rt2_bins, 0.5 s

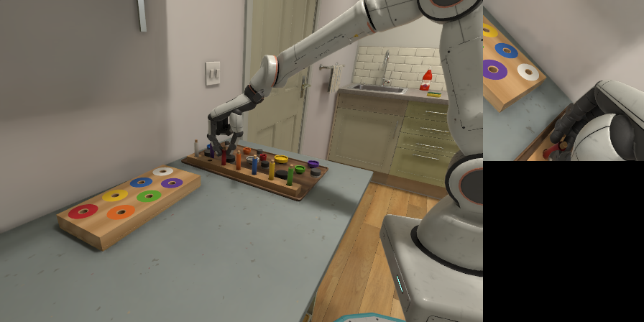R 674 -195 934, 4 0 -100, 100 -1 4, 7, tips 21 49 177, 34 78 178, 9 77 178, -14 57 94, -30 55 84. Base. Camera 405 593 1248, 24 -89 -39, -96 -27 3

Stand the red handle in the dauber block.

0 134 139 155 128 128 128 255 128 134 127 127 125 128 128 129 127 128 129 123 129 128 124 128 128 128
